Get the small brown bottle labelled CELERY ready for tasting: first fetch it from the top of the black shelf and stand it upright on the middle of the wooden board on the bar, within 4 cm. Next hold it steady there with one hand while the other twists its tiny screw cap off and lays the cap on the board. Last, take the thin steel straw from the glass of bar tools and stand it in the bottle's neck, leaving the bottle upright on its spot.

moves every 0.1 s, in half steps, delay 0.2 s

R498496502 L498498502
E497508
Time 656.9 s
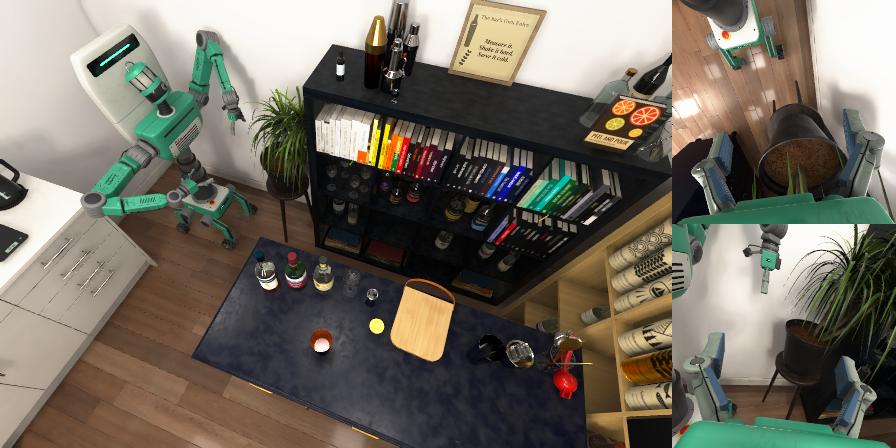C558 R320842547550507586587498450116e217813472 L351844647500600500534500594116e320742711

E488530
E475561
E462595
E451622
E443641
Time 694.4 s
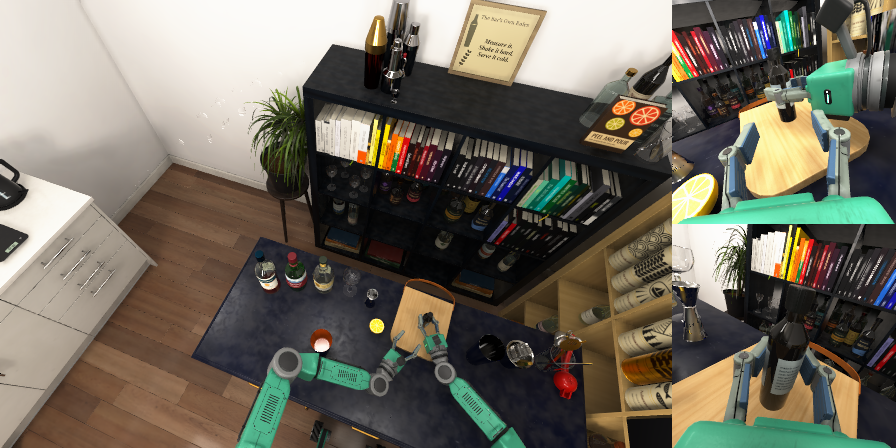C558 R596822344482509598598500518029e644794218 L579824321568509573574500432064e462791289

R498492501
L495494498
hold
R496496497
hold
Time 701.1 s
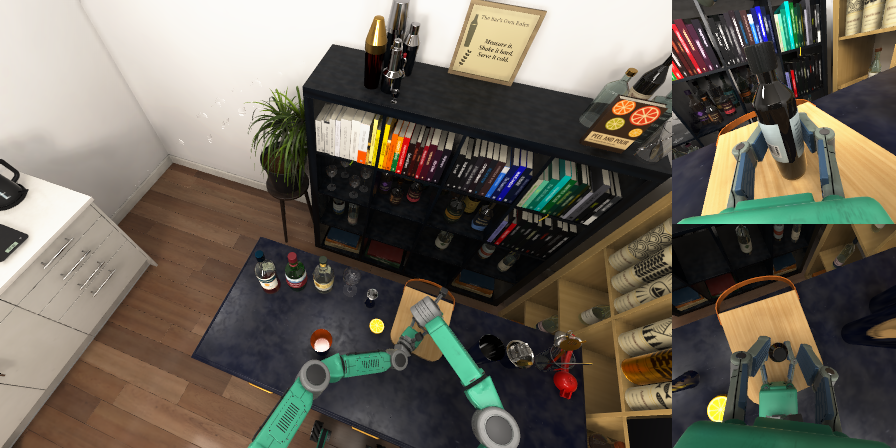C558 R598797342541587529559500419036e608747247 L599827343568509573574500432029e486792280

R496506497500502500500
R496516497500506500500
R496528497500510500500
R495534496502512499500
R494538497502512499500
R495534496500512500500
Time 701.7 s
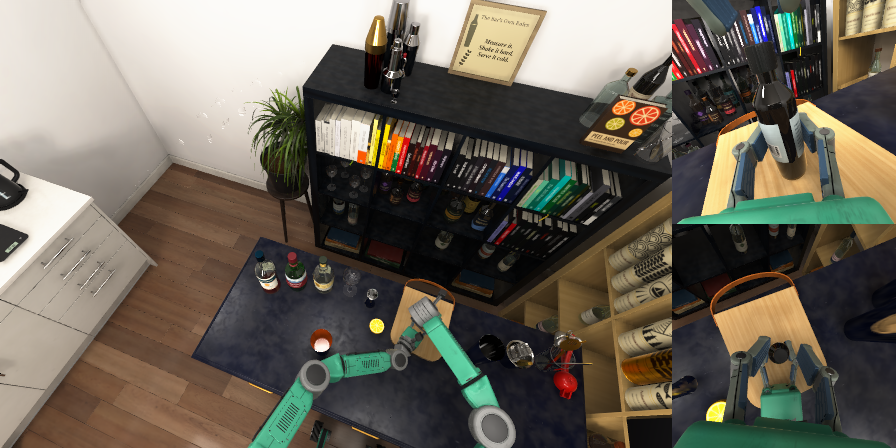C558 R598802342542587527554500416036e607750248 L599827343568509573574500432029e486792280

R497524495500510500500
R495514496500506500464
R496506497
R498498496
hold
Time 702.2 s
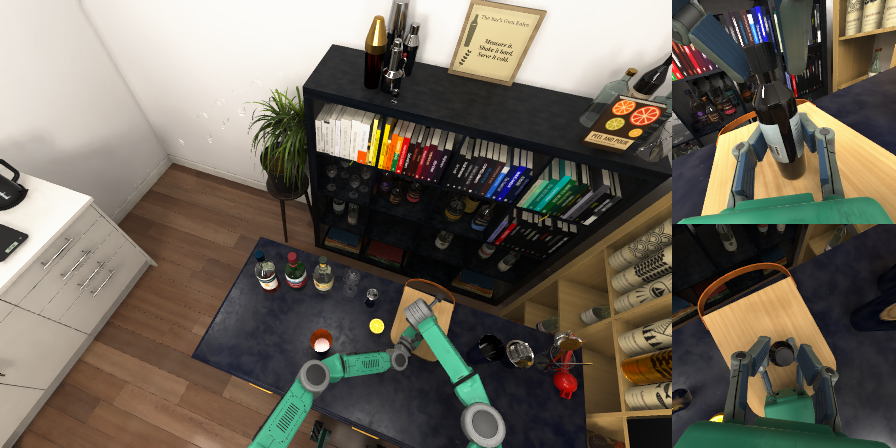C558 R597809342544587523547500412036e603754249 L599827343568509573574500432029e486792280

hold
hold
R496496497500498500500
R496496497500482500500
R496496497500464500500
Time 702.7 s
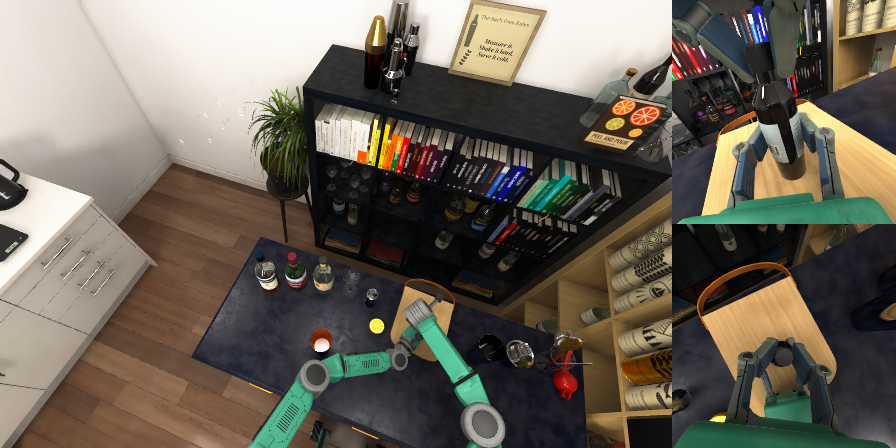C558 R597809342544587523547500412018e603755249 L598827343567509573574500432029e486792280

R497496499500448500500
R497496499500438500500
R496496497500430500500
R495496498500424500500
R495496498500420500500
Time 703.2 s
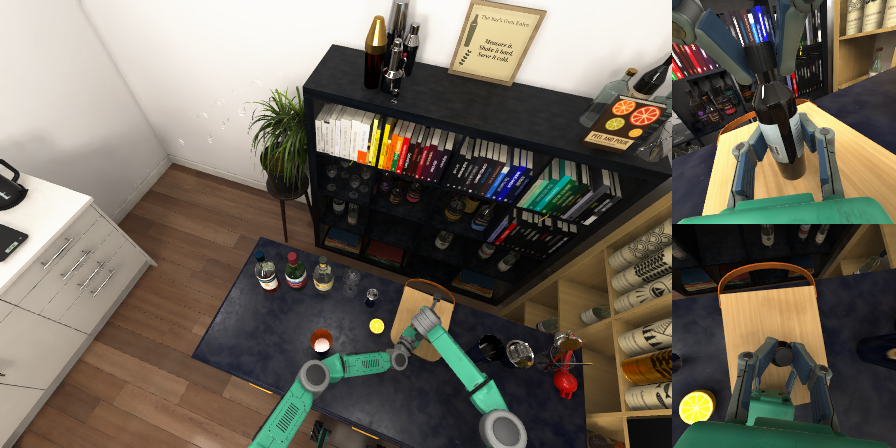C558 R597809342531587539578500438018e615753245 L598827343567509573574500432029e486792280

R495496498500416500500
R495496498500416500500
R495496498501416497500e523538488
R493496499502418499500
R492496498500420500500
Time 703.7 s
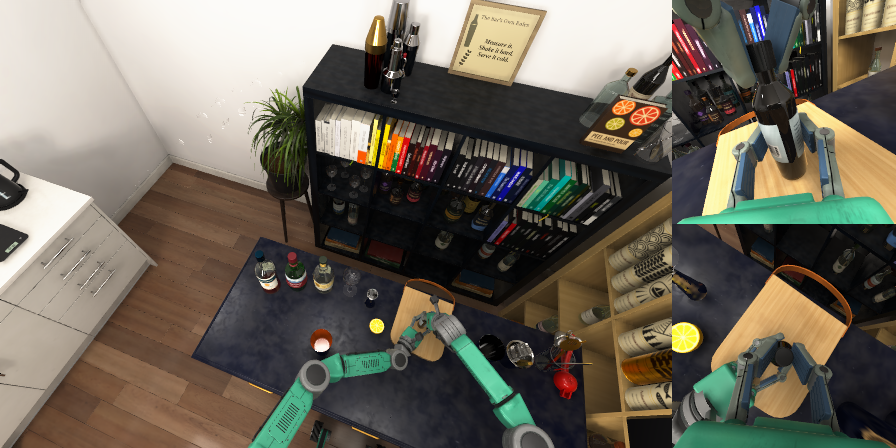C558 R596809342495587550600500508018e631755237 L599827343568509573573500432029e485792280

R492496498502426499500
R492496498502434499500
R494496497502444499500
R494496497501456497512
R494496497501474497500
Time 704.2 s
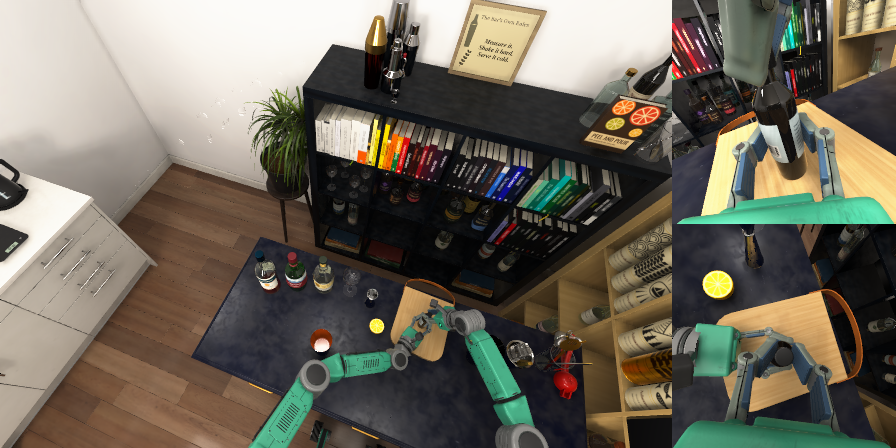C558 R596809342465586536573501568018e630763237 L599827343567509573574500432029e485792280

hold
R495496496500498500500
hold
hold
R498498496501504497500
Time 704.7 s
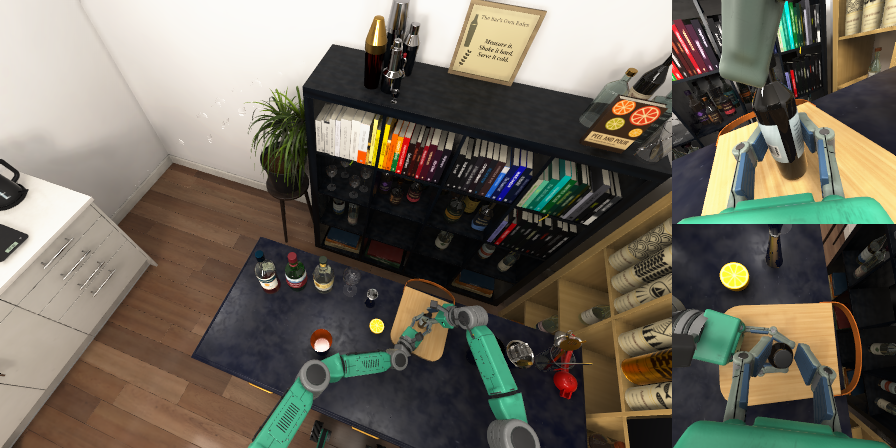C558 R595809342460586530561500579031e626764240 L599827343568509573573500432029e485792280

R499496498501526497500
R499496498500552500500
R501496497500572500500
R501496497500584500500
R499494498500590500500
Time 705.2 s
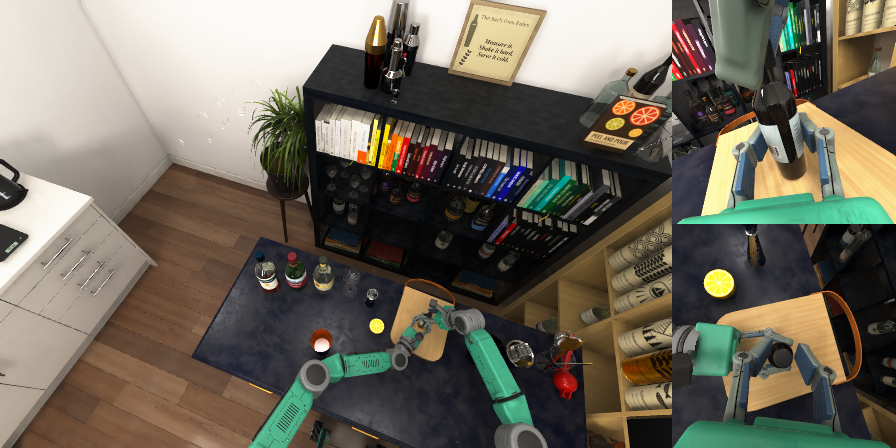C558 R596809342469587539579500561031e630763238 L599827343568509573573500432029e485792280

R499496498500590500500e481476511
R497496499500594500500
R501498497500604500500
R501496497500608500500
R500496496500604500500
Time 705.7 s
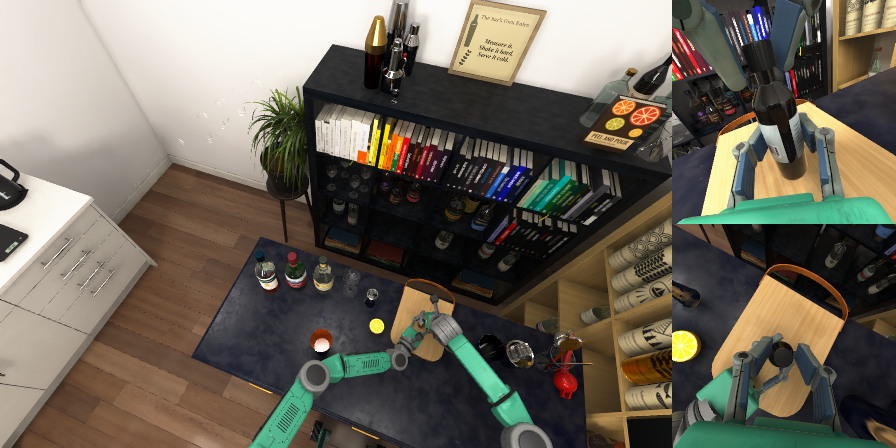C558 R597809342509587549598500483031e629755238 L599827343567509573574500432029e485792280

R500496496500594500500
R499496494500580500500
R498498492500556500470
R497498495502528499500
hold
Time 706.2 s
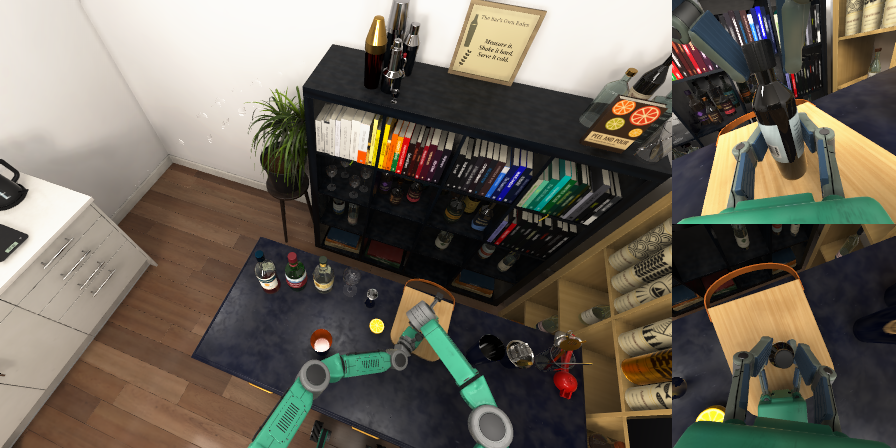C558 R597809342541587528557500418030e607753248 L599827343568509573573500432029e486792280

hold
hold
R498496496
R498496496500490500500
R496496497500470500500
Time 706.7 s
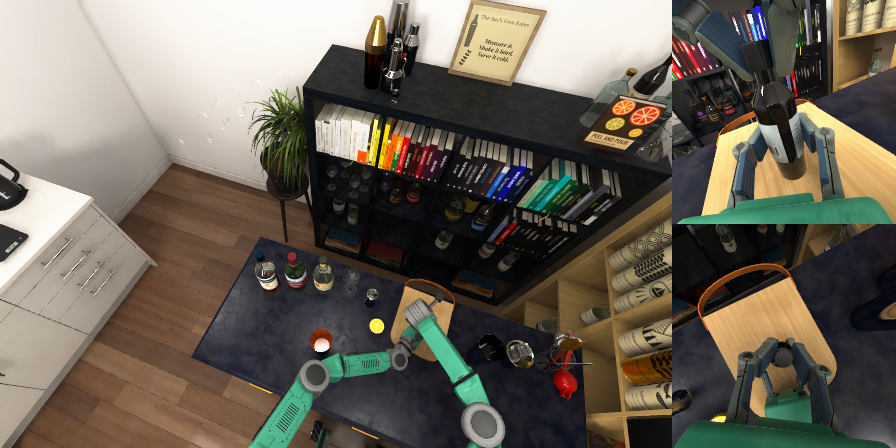C558 R597809342544586524546500411018e603754249 L598827343567509573574500432029e486792280

R496496497500448500500
R497496499500434500500
R497496499498424501500
R496496500497416499500e565514469
R495496498499408498500
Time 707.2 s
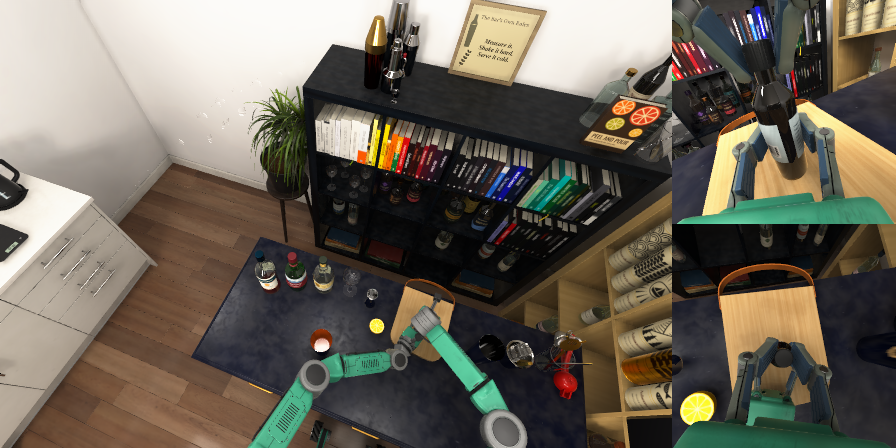C558 R597809342531586539578500437018e615752245 L598827343568509573573500432029e485792280

R494496497500404500500
R494496497500404500500
R495496498500408500500
R495496498502412499500
R494496497502418499500
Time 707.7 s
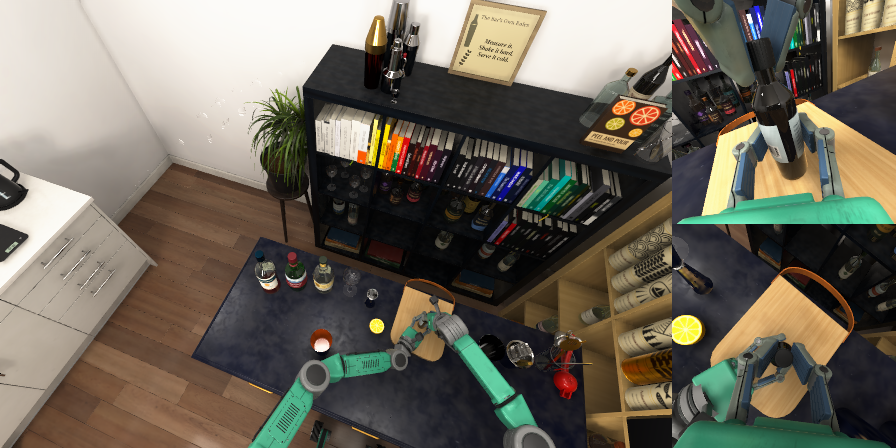C558 R596809342491587549598500518018e632756237 L599827343568509573573500432029e486792280

R494496497501426497500 L495496498
R494496497501436497500
R494496497502452499512
R494496497502474499500
R495496496
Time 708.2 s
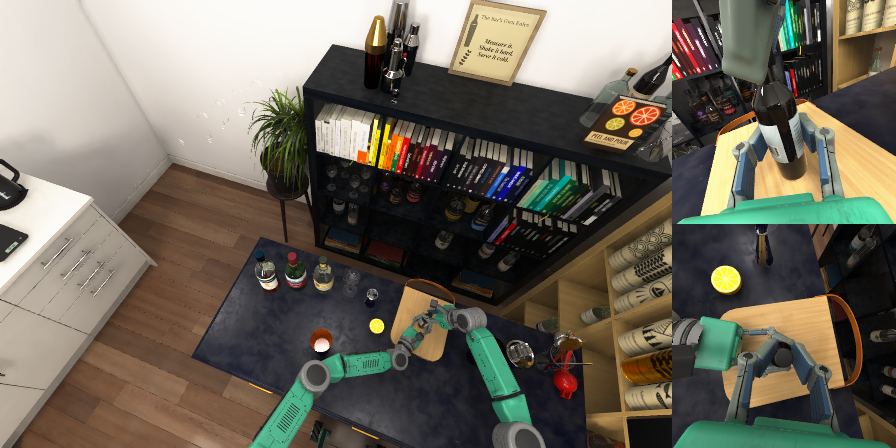C558 R596809342462587533566501575018e628762239 L599827343567509573574500432029e486792280

hold
hold
hold
hold
hold
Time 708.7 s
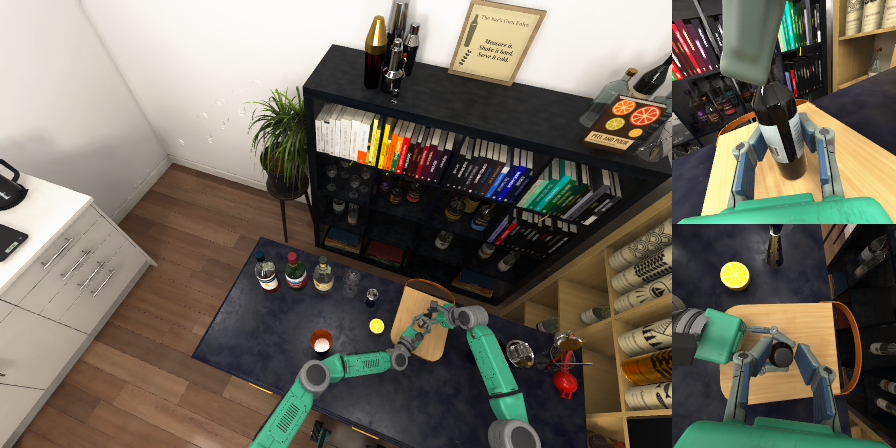C558 R596809342460587530560500580030e626763240 L599827343568509573574500432029e485792280

R499496498500526500500
R499494498500554500500
R499492498500576500500e531486481
R499492498500586500500
R497494499500590500500
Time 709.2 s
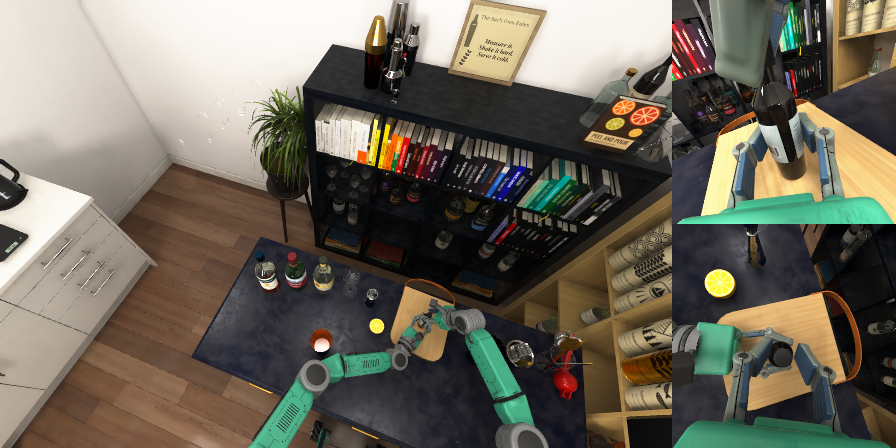C558 R596809342467587537575500567030e630761238 L599827343568509573573500432029e485792280

R500494500500590500500
R499494498500594500500
R501492497500604500500e440482533
R500492496500608500500
R500494496500604500500
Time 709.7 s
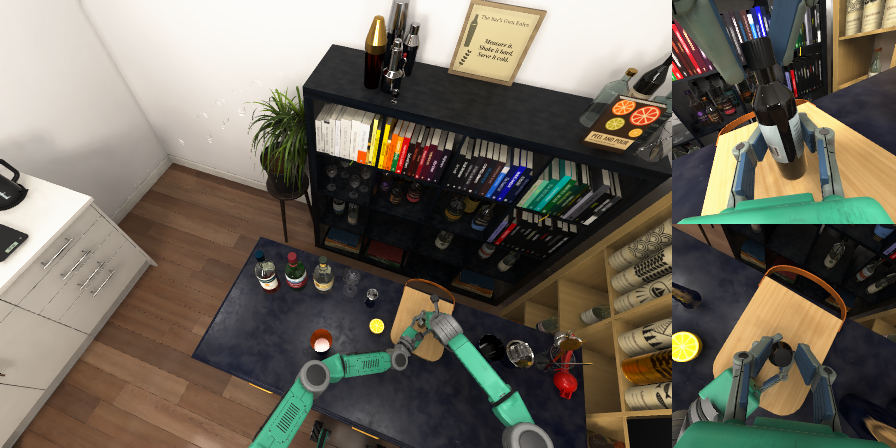C558 R597808342509587549598500482030e629752238 L599827343567509573574500432029e485792280

R498494496500592500500
R499496494500580500500
R498496492500556500470
R497496495499528498500
hold
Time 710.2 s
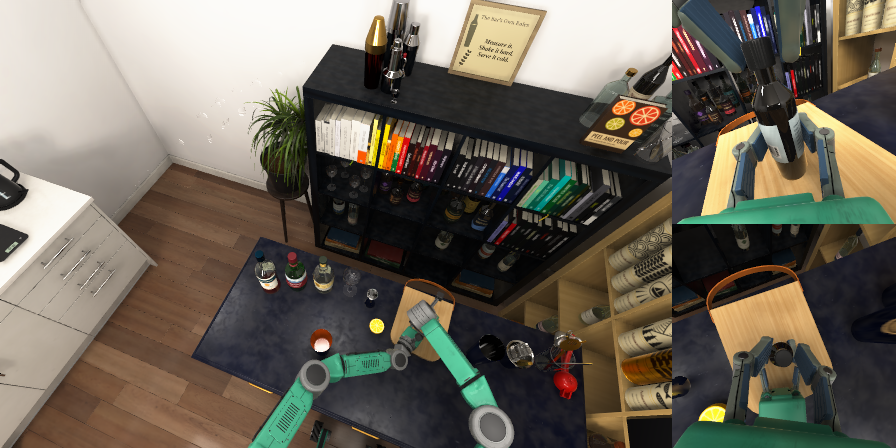C558 R597807342542587526552500415030e607751248 L599827343568509573573500432029e486792280

hold
hold
hold
hold
hold
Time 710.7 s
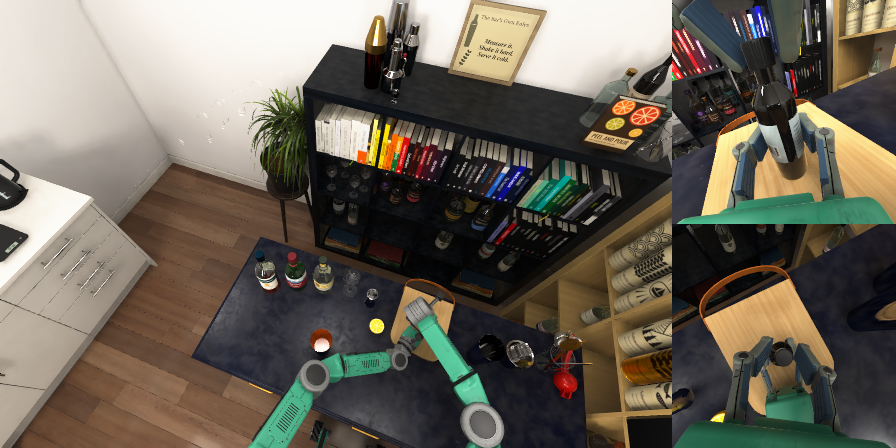C558 R597807342545587523546499411028e602752249 L599827343568509573574500432029e486792280

hold
hold
R498496496500490500500
R498496496500470500500
R496496497501450502500
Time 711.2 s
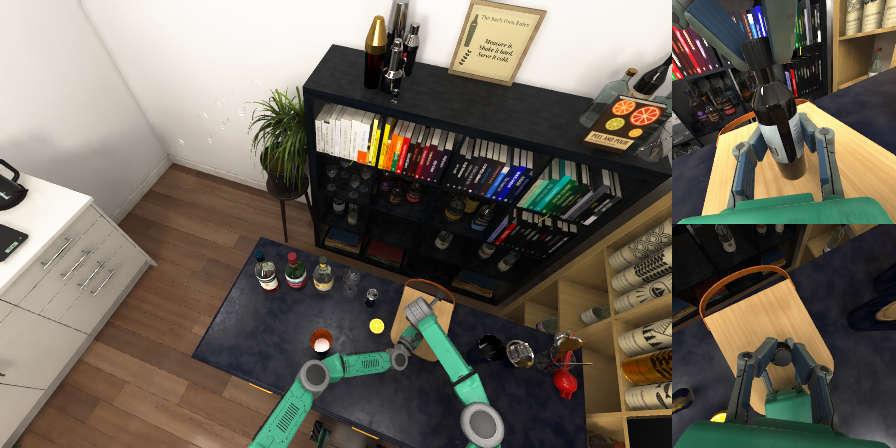C558 R597807342544587523547499412020e602752249 L598827343567509573574500432029e486792280

R496496497501434502500
R497496499500424500500
R495496498500416500500
R495496498500408500500
R495496498500404500500
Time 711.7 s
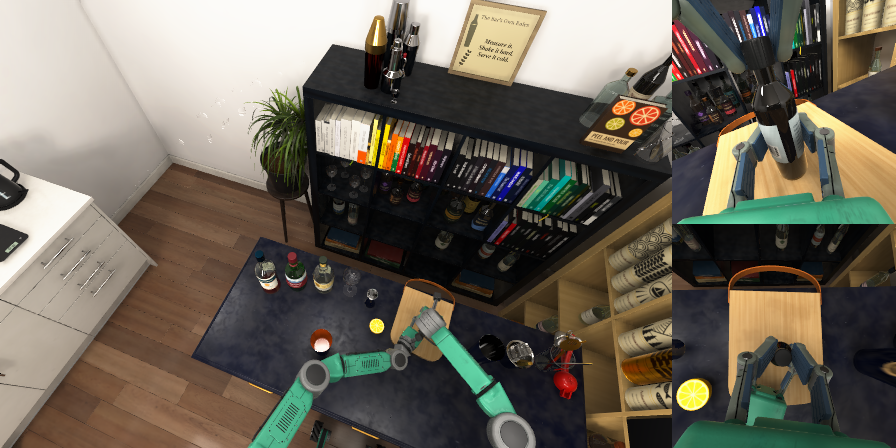C558 R597807342525587543586500450020e618750243 L598827343568509573573500432029e485792280

R495498498500404500500
R495498498500406500500
R494498497500412500500
R494496497500418500500
R494496497502424499500
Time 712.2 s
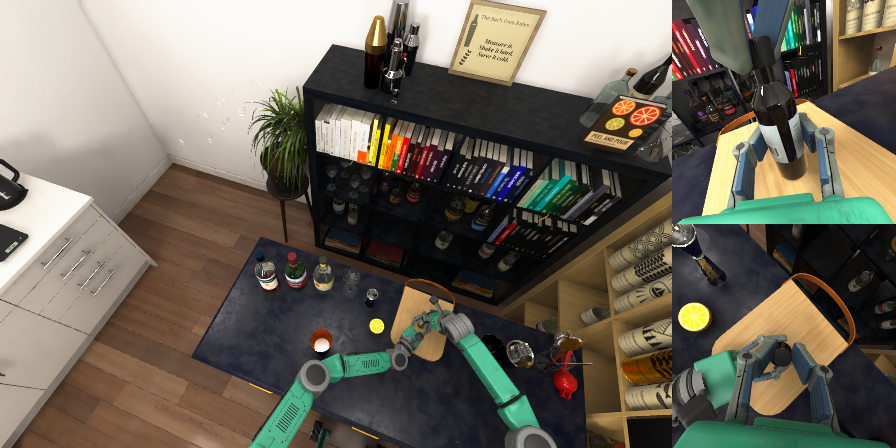C558 R596807342488587548597500525020e632755236 L598827343567509573574500432029e485792280

R494498497502434499500
R495498496502452499500
R495498496499476498500
R495496496499492498500
hold
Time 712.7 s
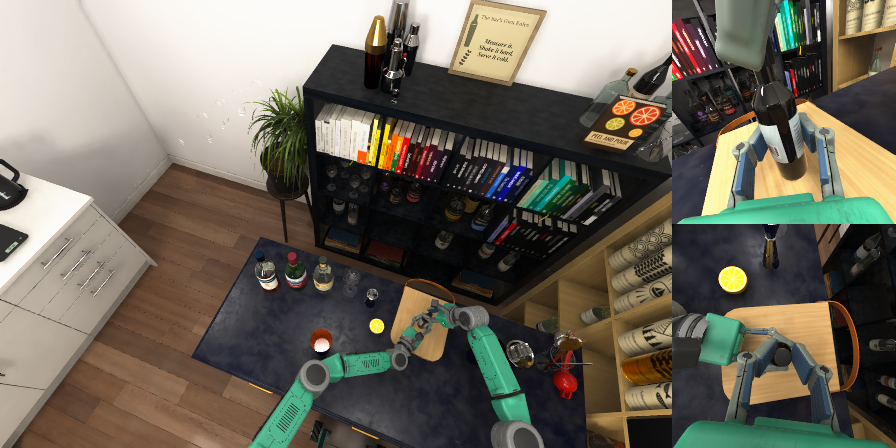C558 R596807342460586531562500578020e627761239 L599827343568509573574500432029e485792280

hold
hold
R498492496
R498486496
R498484496
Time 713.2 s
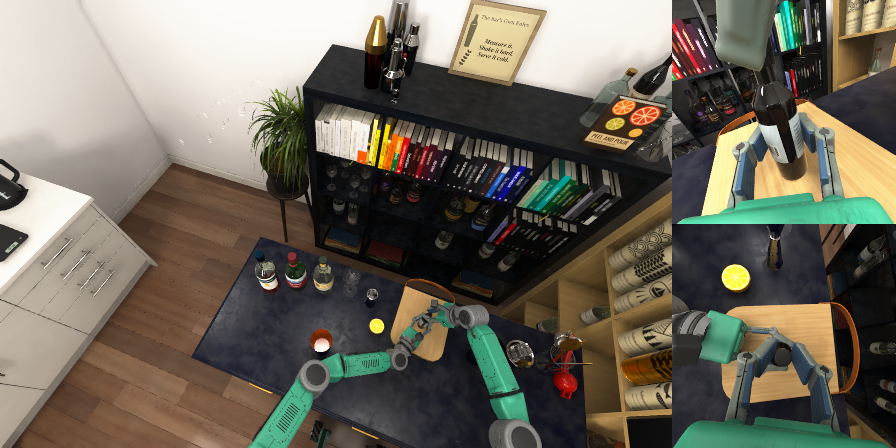C558 R595807342460587530561500579020e626761240 L599827343568509573574500432029e485792280

R496486497
R496488497
R496488497
hold
hold
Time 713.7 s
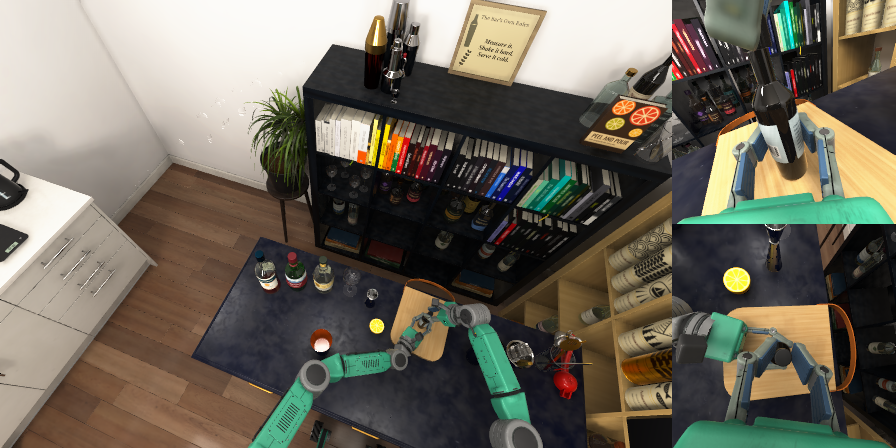C558 R596804342460587530561500579020e626760240 L599827343568509573574500432029e485792280

hold
R495488496
R499480494500504500500
R514478488500524500500
R531486481502546499500
R545494473502560499500e559494461
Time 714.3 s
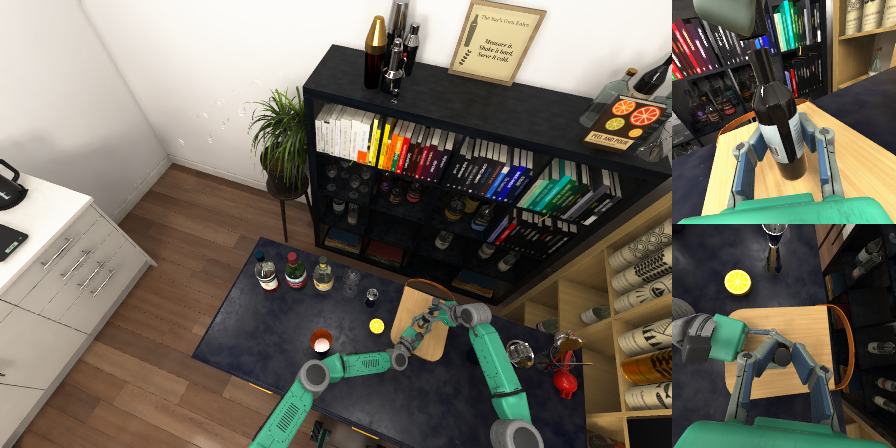C558 R596802342461587531562500579020e626759240 L599827343568509573574500432029e485792280

R548500471500568500500
R548502471499572503500
R545506473500570500500
R532528480500560500500
R518552488500550500500
